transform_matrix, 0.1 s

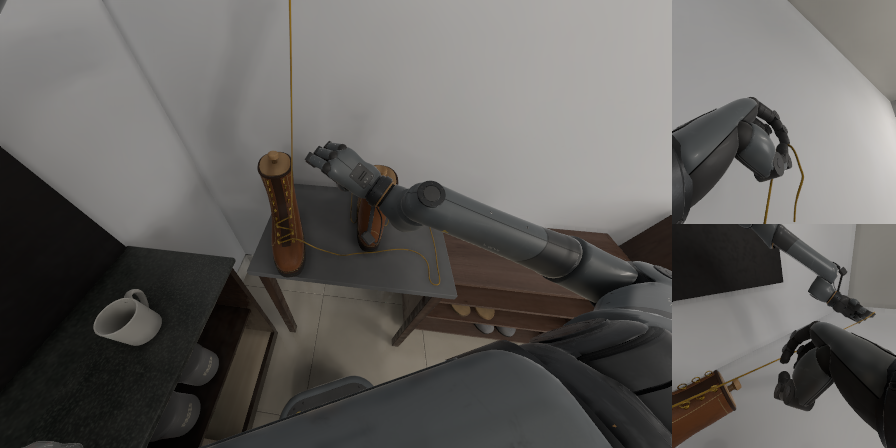R 540 -95 340, 88 38 -28, 2 55 83, 3, tips 17 32 107, 25 60 109, 6 44 75, -13 40 67. L 577 -107 749, -6 -98 -18, -51 19 -84, 0, tips 17 -40 108, 24 -50 109, 6 -45 65, -13 -42 58. Base. Camera 124 -21 631, 62 -17 -76, -27 -96 0
right matrix: -0.471 0.023 0.882 0.540 0.743 0.550 0.382 -0.095 -0.476 0.835 -0.276 0.340; gripper: 0.003; thumb: 0.017 0.032 0.107; index: 0.025 0.060 0.109; middle: 0.006 0.044 0.075; ring: -0.013 0.040 0.067
left matrix: -0.855 -0.514 -0.064 0.577 -0.040 0.189 -0.981 -0.107 0.517 -0.837 -0.183 0.749; gripper: 0.000; thumb: 0.017 -0.040 0.108; index: 0.024 -0.050 0.109; middle: 0.006 -0.045 0.065; ring: -0.013 -0.042 0.058
base: 0.000 0.000 0.000

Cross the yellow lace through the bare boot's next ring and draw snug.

right matrix: -0.520 -0.087 0.850 0.545 0.639 0.620 0.455 -0.104 -0.567 0.779 -0.267 0.354; index: 0.025 0.061 0.109; middle: 0.006 0.044 0.074
left matrix: -0.855 -0.514 -0.064 0.578 -0.040 0.189 -0.981 -0.107 0.517 -0.836 -0.183 0.749; thumb: 0.018 -0.045 0.106; index: 0.024 -0.046 0.107
